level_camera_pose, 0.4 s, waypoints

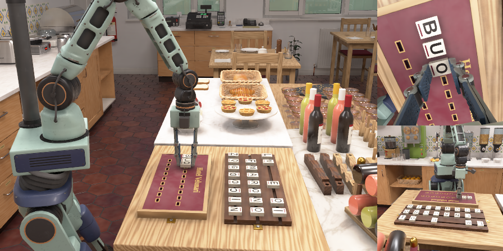R -17 586 1349, -1 100 0, 100 1 -8, 35. Base. Camera 629, 0 33 95, 100 1 0
R496647587499600500600501492035 B500500500

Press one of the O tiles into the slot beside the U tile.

R496650587499600500600501492026
